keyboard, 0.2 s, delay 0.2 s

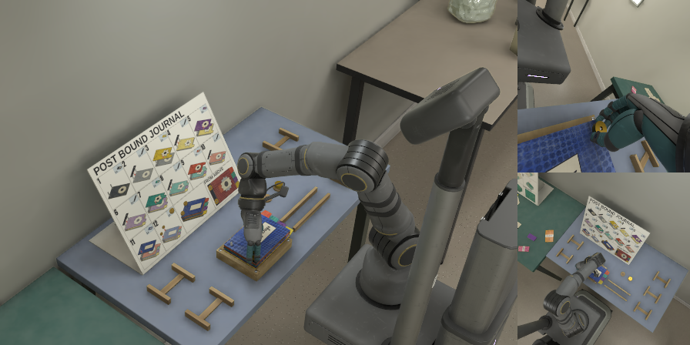R 31 1205 1125, 0 100 0, -6 0 -100, 15, tips 12 26 104, 19 53 105, 3 54 105. Base. Camera 1264, 2 64 76, 100 -4 0

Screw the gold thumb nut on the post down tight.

> d1 e4 x14 thumb 0 1 -1 index 0 -1 0
